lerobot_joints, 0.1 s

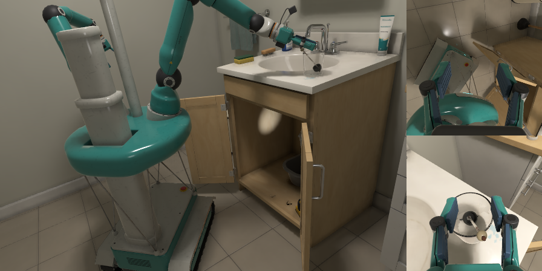R joints 66 -1 110 -113 31 121, 166 -768 985, -8 -90 -43, -100 9 0, 48. L joints 12 4 102 -3 61 21, 445 305 954, 21 -24 -95, 53 -79 32, 65. Torso joints 410. Camera -986 -673 1185, 85 30 -43, 26 -96 -14
{"right_j1.pos": 66.4, "right_j2.pos": -0.6, "right_j3.pos": 110.2, "right_j4.pos": -112.6, "right_j5.pos": 31.0, "right_j6.pos": 120.8, "right_grip.pos": 50, "left_j1.pos": 11.9, "left_j2.pos": 4.0, "left_j3.pos": 101.9, "left_j4.pos": -3.2, "left_j5.pos": 61.1, "left_j6.pos": 21.3, "left_grip.pos": 68, "t1.pos": 409.6}

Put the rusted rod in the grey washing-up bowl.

{"right_j1.pos": 66.8, "right_j2.pos": -1.3, "right_j3.pos": 111.0, "right_j4.pos": -113.1, "right_j5.pos": 30.6, "right_j6.pos": 121.2, "right_grip.pos": 50, "left_j1.pos": 11.9, "left_j2.pos": 3.9, "left_j3.pos": 101.9, "left_j4.pos": -3.2, "left_j5.pos": 61.1, "left_j6.pos": 21.2, "left_grip.pos": 68, "t1.pos": 409.6}
